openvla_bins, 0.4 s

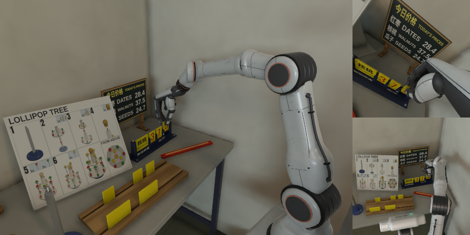R -53 15 1098, -3 91 41, -79 -27 55, 1, tips 21 55 177, 34 77 178, 9 78 177, -14 60 80, -31 59 72. Base. Camera 562, 1 -91 -41

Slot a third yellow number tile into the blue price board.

128 135 130 128 128 128 0 128 128 128 128 128 128 128 128 128 128 128 128 128 128 128 128 128 128
